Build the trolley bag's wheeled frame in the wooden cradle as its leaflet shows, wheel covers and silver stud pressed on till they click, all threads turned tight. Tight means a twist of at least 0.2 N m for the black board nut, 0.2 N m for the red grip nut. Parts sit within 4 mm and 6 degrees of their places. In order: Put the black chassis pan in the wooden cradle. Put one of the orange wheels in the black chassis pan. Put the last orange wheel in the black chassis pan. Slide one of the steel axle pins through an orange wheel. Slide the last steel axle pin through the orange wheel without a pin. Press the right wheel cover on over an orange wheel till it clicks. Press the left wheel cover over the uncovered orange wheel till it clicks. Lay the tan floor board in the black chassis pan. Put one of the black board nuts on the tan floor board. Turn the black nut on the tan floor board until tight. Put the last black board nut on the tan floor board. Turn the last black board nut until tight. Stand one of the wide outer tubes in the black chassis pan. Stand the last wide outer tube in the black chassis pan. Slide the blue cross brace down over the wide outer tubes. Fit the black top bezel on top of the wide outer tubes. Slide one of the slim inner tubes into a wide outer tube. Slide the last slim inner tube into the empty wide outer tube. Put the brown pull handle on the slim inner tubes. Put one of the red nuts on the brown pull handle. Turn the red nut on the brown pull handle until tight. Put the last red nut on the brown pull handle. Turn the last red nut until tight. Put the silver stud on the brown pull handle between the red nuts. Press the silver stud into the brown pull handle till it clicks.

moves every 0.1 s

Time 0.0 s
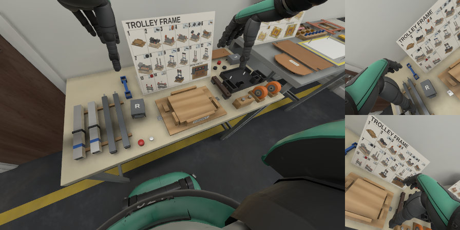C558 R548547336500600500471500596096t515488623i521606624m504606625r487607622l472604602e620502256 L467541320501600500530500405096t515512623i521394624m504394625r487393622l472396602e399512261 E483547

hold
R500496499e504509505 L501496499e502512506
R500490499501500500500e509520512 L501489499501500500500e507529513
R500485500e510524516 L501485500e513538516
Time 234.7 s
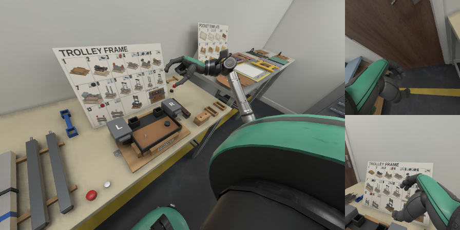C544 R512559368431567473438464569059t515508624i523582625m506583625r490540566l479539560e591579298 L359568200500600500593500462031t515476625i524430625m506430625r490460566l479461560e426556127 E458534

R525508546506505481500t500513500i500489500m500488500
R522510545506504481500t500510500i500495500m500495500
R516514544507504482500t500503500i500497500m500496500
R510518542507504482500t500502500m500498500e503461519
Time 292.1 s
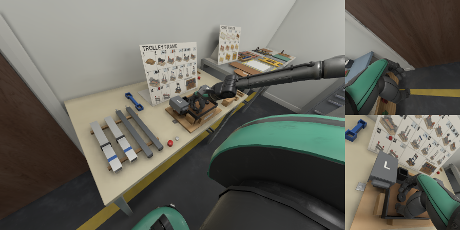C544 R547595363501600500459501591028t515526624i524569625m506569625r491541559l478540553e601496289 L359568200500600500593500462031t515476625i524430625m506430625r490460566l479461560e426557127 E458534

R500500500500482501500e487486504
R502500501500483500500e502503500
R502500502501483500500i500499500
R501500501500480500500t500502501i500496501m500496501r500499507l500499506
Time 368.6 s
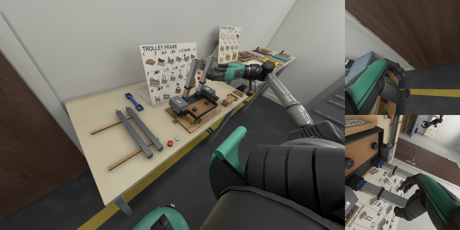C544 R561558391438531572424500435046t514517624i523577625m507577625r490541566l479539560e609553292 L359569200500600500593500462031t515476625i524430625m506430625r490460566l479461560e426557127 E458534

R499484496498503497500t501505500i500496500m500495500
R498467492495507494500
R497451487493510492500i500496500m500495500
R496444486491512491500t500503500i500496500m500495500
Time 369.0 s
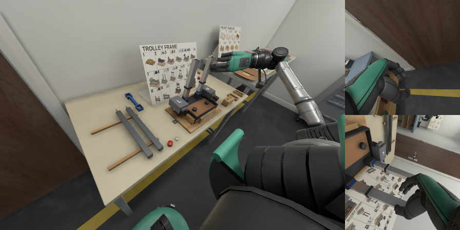C544 R561545388448541575418502442036t515521624i523573625m507572625r490541566l479539560e611550290 L359569200500600500593500462031t515476625i524430625m506430625r490460566l479461560e426557127 E458534

R496440485491513490500t500503500i500496500m500496500e500485507
R494441486490513490500t500503500i500496500
R488444487490515492500t500501500i501500500
R479449489489516495500t500506499i500498500m499496499l500500499
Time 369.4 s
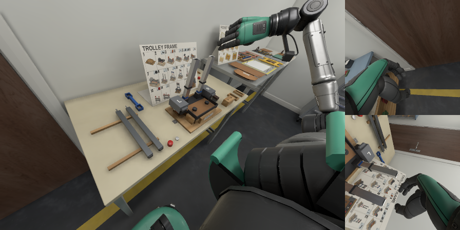C544 R558522382469557576409506458030t515524624i524569625m507568625r490541566l479539560e610543294 L359568200500600500593500462031t515476625i524430625m506430625r490460566l479461560e426557127 E458534

R468460492490517500500t500501500i500499500m500499500l501500500
R457473496490517504500t500504499i500498499m500498499
R449487500492517507500t501510498i499494499m500496499r500500497l500501498
R445496502493516510500t500500501i500500501m500501500r500499500l500501500
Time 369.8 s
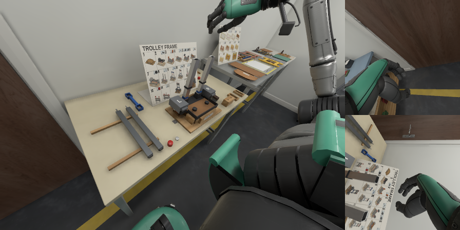C544 R541513381483566573402497481018t516532623i523565624m506564624r490541564l479540558e606536302 L359568200500600500593500462031t515476625i524430625m506430625r490460566l479461560e426557127 E458534

R444500502494516511500t500503500i500498500m500499500r500500499l500500499
R443501502494516512500t499494501i501503500m500504501r500500502l500500501
R442501503495516512500l500499501
R442502503495515512500i500502501
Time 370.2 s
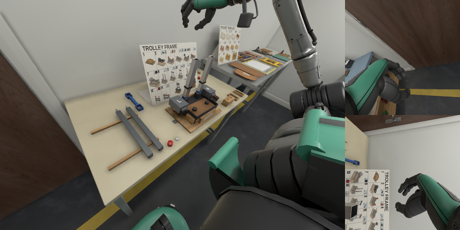C544 R518513382489570571402481504026t515527624i524567625m506568625r490540566l478539559e602533307 L359568200500600500593500462031t515476625i524430625m506430625r490460566l479461560e426557127 E458534

R443502503494515512500
R443502503494516512500
R443501504495516511500
R443501504495516511500e463485525
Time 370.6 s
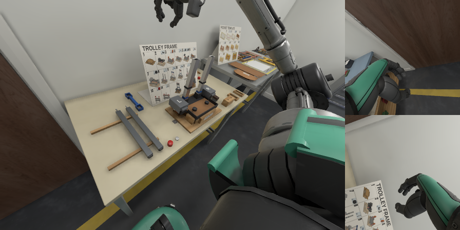C544 R495514383493574567409468527027t515526624i524568626m506568625r490540566l478539560e590528317 L359568200500600500593500462031t515476625i524430625m506430625r490460566l479461560e426557127 E458534

R443501504494516512500e459483523
R443501504494516512500e455484521
R444502505494516511500e449484520
R443502505495517511500
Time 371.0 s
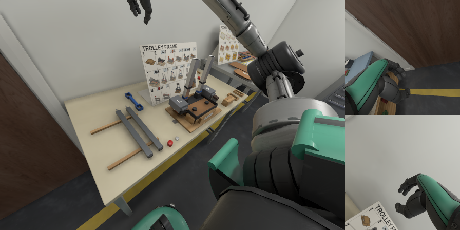C544 R472515385496579561424458549027t515526624i524568626m506568625r490540566l478539560e572522326 L359568199500600500593500462031t515476625i524430625m506430625r490460566l479461560e426557127 E458534

R443500505495517511500
R444502504494516511500
R445501505494516511500
R445502505494517511500
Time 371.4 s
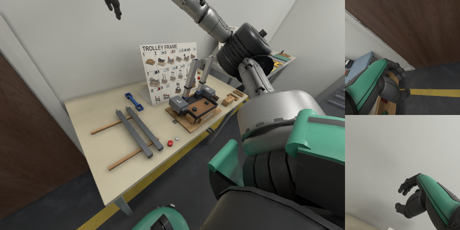C544 R449516386496584555444453568027t515526624i524568626m506568625r490540566l478539560e548517330 L359568200500600500593500462031t515476625i524430625m506430625r490460566l479461560e426557127 E458534

R448504505495517510500e437489492
R453507505495517510500
R464511504495517509500
R476518503494518508500
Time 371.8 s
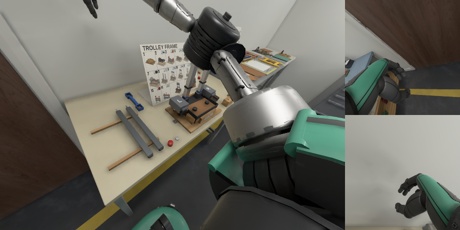C544 R432519386497587548468453582027t515526624i524568626m506568625r490540566l478539560e524514326 L359568200500600500593500462031t515476625i524430625m506430625r490460566l479461560e426557127 E458534

R491527502493519507500
R502533501493519506500
R511538499493518505500
R517541498492518504500
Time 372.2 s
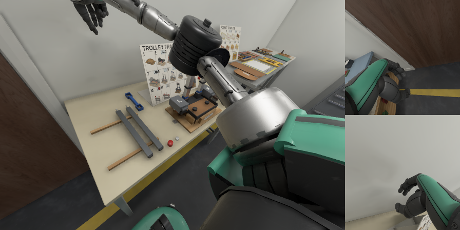C544 R433533386501592540494460592027t515526624i524568626m506568625r490540566l478539560e516518324 L359568200500600500593500462031t515476625i524430625m506430625r490460566l479461560e426557127 E458534

R520542498492518504500e501512504
R519541498492518503500
R519541499492519503500
R519543499491519504500
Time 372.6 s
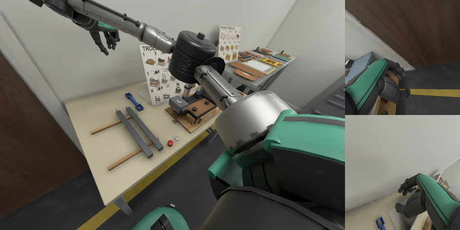C544 R441551385505596529520471594027t515526624i524568626m506568625r490540566l478539560e516525325 L359569200500600500593500462031t515476625i524430625m506430625r490460566l479461560e426557127 E458534

R519542498492518504500
R520542498492518504500
R520542498492518504500
R520542498491519504500
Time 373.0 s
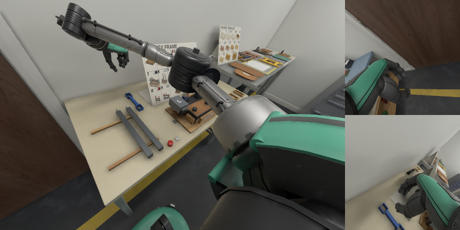C544 R449568383505598517545483588027t515526624i524568626m506568625r490540566l478539560e517533326 L359568200500600500593500462031t515476625i524430625m506430625r490460566l479461560e426557127 E458534

R519542498492518503500e500516500
R519542498492518503500e501515500
R520542499492518504500
R518538499492517504500
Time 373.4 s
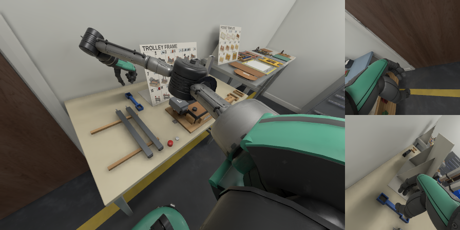C544 R457585382502600505566495575027t515526624i524568626m506568625r490540566l478539560e517539326 L359568200500600500593500462031t515476625i524430625m506430625r490460566l479461560e426557127 E458534

R512524499495511502500
hold
hold
hold
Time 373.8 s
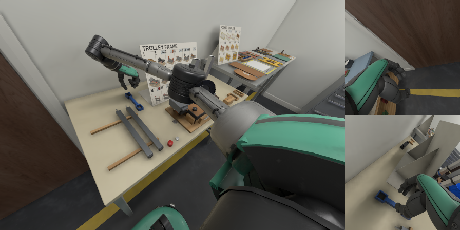C544 R459589382502600501571498570027t515526624i524568626m506568625r490540566l478539560e517542326 L359568200500600500593500462031t515476625i524430625m506430625r490460566l479461560e426557127 E458534

hold
R504508500498503501500
R507515500497506502500
R507514500498506501500
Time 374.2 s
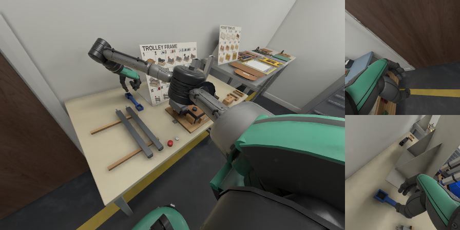C544 R460593381500600499575500567027t515526624i524568626m506568625r490540566l478539560e518544326 L359568200500600500593500462031t515476625i524430625m506430625r490460566l479461560e426557127 E458534

hold
hold
hold
R500509499
R500519498
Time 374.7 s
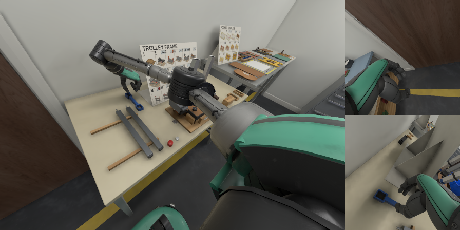C544 R460594381500600499575500566027t515526624i524568626m506568625r490540566l478539560e518545326 L359568200500600500593500462031t515476625i524430625m506430625r490460566l479461560e426557127 E458534

R500525498499499500500
R500522499
R500518500
R500515499
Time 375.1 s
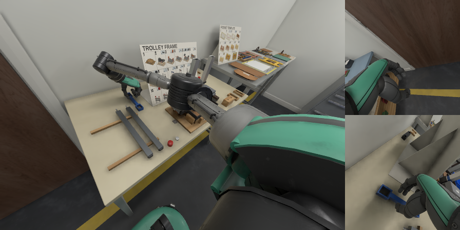C544 R461604381501600498575501566027t515526624i524568626m506568625r490540566l478539560e517549325 L359568200500600500593500462031t515476625i524430625m506430625r490460566l479461560e426557127 E458534

R500513500
R500511500
R500507500
hold
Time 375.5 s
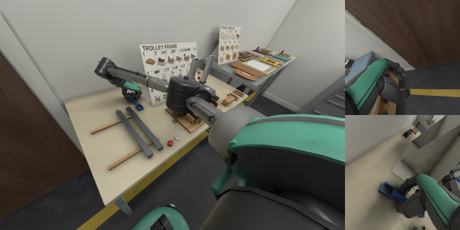C544 R460608381501600498575501566027t515526624i524568626m506568625r490540566l478539560e517551324 L359568200500600500593500462031t515476625i524430625m506430625r490460566l479461560e426557127 E458534

hold
Rt500502500i500496499m500497500
Rt500504500i500494499m500495500
Ri500495500m500495500
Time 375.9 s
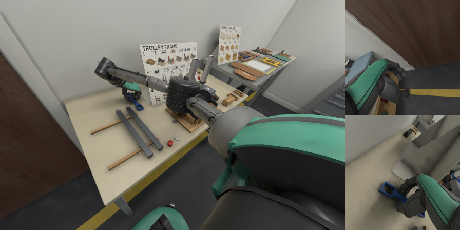C544 R460608381501600498575501566020t515529624i524563625m506565625r490540566l478539560e517551324 L359568200500600500593500462031t515476625i524430625m506430625r490460566l479461560e426557127 E458534

Rt500503500i500496500m500495500
Rt500503500i500496500m500495500
Ri500495500m500495500
Rt500503500i500496500m500496500
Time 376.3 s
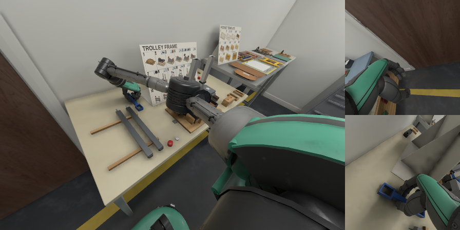C544 R460608381501600498575501566013t515531624i524558625m506559626r490540566l478539560e517551324 L359568200500600500593500462031t515476625i524430625m506430625r490460566l479461560e426557127 E458534

Rt500499500i500499500m500499500
Rt501514496i499494498m500494497r500500499l501501499
Rt503528489i498488495m499488493r500500497l501500497
Rt504535484i497484493m499484491l501500497
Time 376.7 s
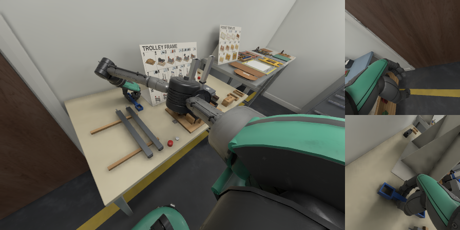C544 R460608381501600498575501566009t515534624i524557625m506558625r490540564l479539558e517551324 L359568200500600500593500462031t515476625i524430625m506430625r490460566l479461560e426557127 E458534

Rt504532485r500500497
R501499500i496483493m498484492r500500497l501500497
R501495500t503529487i496485493r500500497
R501490500t503526489i497486494m497486493r500500497l500500498
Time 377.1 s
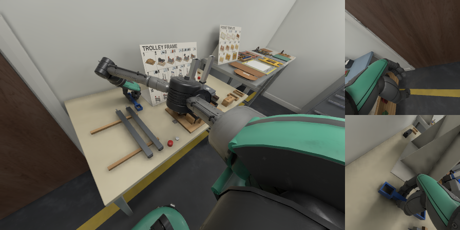C544 R461607381501600498575501566008t515534624i522558625m506557625r490540561l479539555e517551325 L359568200500600500593500462031t515476625i524430625m506430625r490460566l479461560e426557127 E458534

R500485500t503525490m499487494r500500497l500500498
R500483500t502523491i499486495m500489495l500501498e502490503
R500481500i499487495r500501498l500501498e502489503
R500481500t502522492e502490502
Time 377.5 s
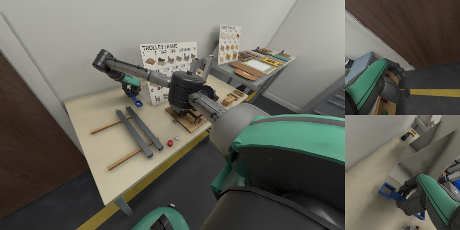C544 R461600381500600498575501566008t515534624i524557625m506557625r490540558l479540552e518547326 L359568199500600500593500462031t515476625i524430625m506430625r490460566l479461560e426557127 E458534

R500487499t502521492i498488495m500490495l500501499
Rt501520493i498489496r499501499
Rt501519493i498490496l500501499
Rr500501499l500501499
hold
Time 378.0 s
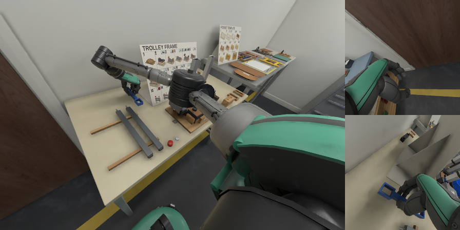C544 R461598381500600498575501566009t515533624i524557625m506557625r490541557l478541551e518546326 L359568200500600500593500462031t515476625i524430625m506430625r490460566l479461560e426557127 E458534

R502498498501497500500
R505494494502492500500t502520492r499502499
R509491489503487499500
R511488485503483499500
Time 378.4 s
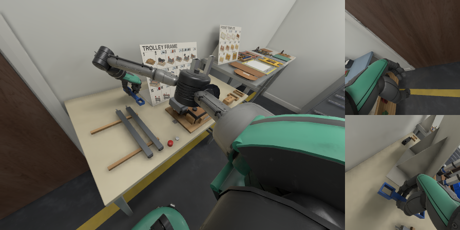C544 R462596379501600501568499573009t515533624i524557625m506557625r490543556l478542551e525546328 L359568200500600500593500462031t515476625i524430625m506430625r490460566l479461560e426557127 E458534

R513487483503480499500
R513486484503480500500t502522492i498489496
R512486484503480500500
R512486484503480500500
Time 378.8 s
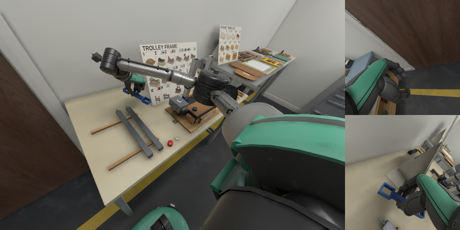C544 R467591373500600506546495589009t515533624i524557625m506557625r490543556l478542551e540545332 L359568200500600500593500462031t515476625i524430625m506430625r490460566l479461560e426557127 E458534

R512486484503480499500e535491502
R513486484503480499500
R513485484503480499500
R514485486503480500500t502521493i497490496
